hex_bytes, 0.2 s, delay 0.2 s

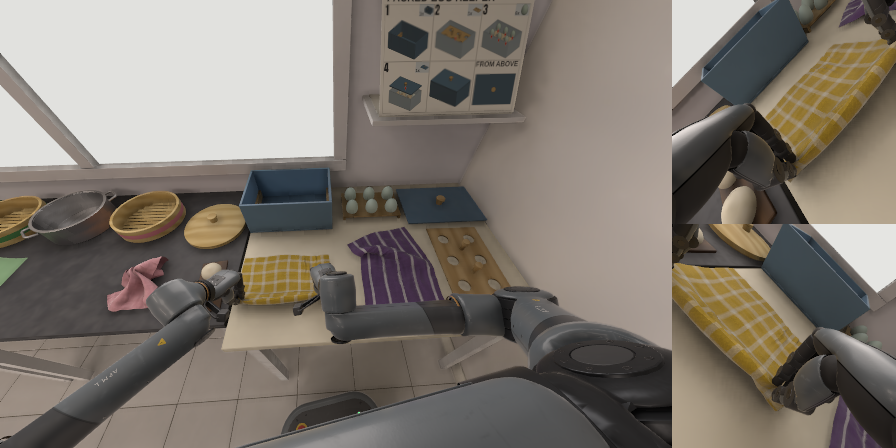R -44 628 303, 0 100 0, -31 0 95, 0, tips 16 34 124, 24 50 125, 6 50 125, -14 42 56. L -286 629 285, 1 100 0, -19 0 -98, 0, tips 16 -34 124, 24 -49 125, 6 -50 124, -14 -43 56. Base. Camera 1458, 0 74 67, 100 0 0

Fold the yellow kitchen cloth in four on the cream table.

83B73186C800800800FFF8008008008008008008008008008008008008378D1866800800800FFF800800800800800800800800800800800800800800800
